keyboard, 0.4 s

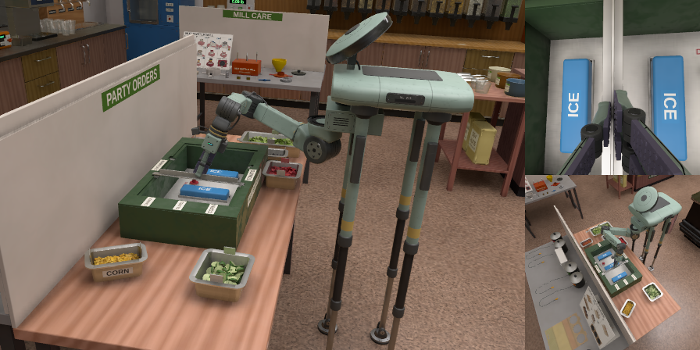R -187 676 1554, -38 92 -6, 15 13 98, 3. Base. Camera 829, 2 40 92, 100 -5 0

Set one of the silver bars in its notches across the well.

> f7 w1 i4 l1 x3
